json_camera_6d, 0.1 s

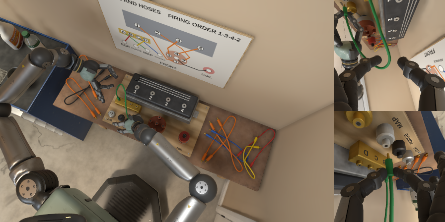R -194 41 1231, -39 -22 90, -81 55 -21, 5, tips 0 -11 144, 23 78 145, 0 12 145, -23 78 145. L -247 -138 1083, 75 32 57, 41 -91 -3, 26, tips 0 23 145, 23 -100 131, 0 -21 147, -23 -101 131. Base. Camera 1309, 0 -29 -96
{"right": {"position": [-0.194, 0.041, 1.231], "rotation": [0.443, 0.807, 0.391, -0.809, 0.548, -0.213], "gripper": 0.005, "thumb": [0.000, -0.011, 0.144], "index": [0.023, 0.078, 0.145], "middle": [0.000, 0.012, 0.145], "ring": [-0.023, 0.078, 0.145]}, "left": {"position": [-0.247, -0.138, 1.083], "rotation": [-0.510, -0.257, 0.821, 0.413, -0.910, -0.028], "gripper": 0.026, "thumb": [0.000, 0.023, 0.145], "index": [0.023, -0.100, 0.131], "middle": [0.000, -0.021, 0.147], "ring": [-0.023, -0.101, 0.131]}, "base": [0.000, 0.000, 0.000]}

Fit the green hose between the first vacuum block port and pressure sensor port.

{"right": {"position": [-0.192, 0.043, 1.241], "rotation": [0.443, 0.806, 0.392, -0.809, 0.548, -0.212], "gripper": 0.000, "thumb": [0.000, 0.024, 0.120], "index": [0.023, 0.077, 0.145], "middle": [0.000, -0.041, 0.091], "ring": [-0.023, 0.078, 0.145]}, "left": {"position": [-0.247, -0.138, 1.083], "rotation": [-0.510, -0.256, 0.821, 0.413, -0.910, -0.028], "gripper": 0.025, "thumb": [0.000, 0.023, 0.145], "index": [0.023, -0.103, 0.129], "middle": [0.000, -0.021, 0.147], "ring": [-0.023, -0.103, 0.128]}, "base": [0.000, 0.000, 0.000]}
